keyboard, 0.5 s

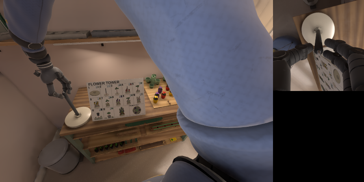R -464 393 454, 0 100 1, 7 -1 100, 24, tips 0 -24 177, 15 23 178, -15 22 178. Base. Head -25 39. Camera 647, 0 63 77, 100 0 0

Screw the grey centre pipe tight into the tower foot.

> x11 thumb 0 3 -1 index 0 -7 0 middle 0 -7 0
